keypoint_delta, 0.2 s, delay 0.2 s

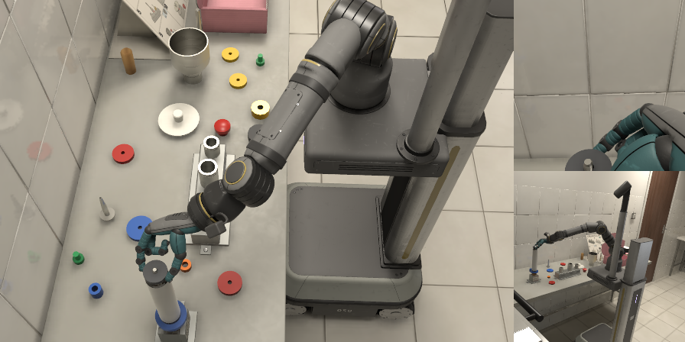R -169 924 406, -27 69 -67, -92 0 38, 23, tips 13 14 104, 13 61 105, 5 38 53. Base. Camera 1214, 0 84 54, 100 0 0

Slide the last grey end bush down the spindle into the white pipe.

R500517500485501505513501493t501511498i501490497m500500500 B500500500
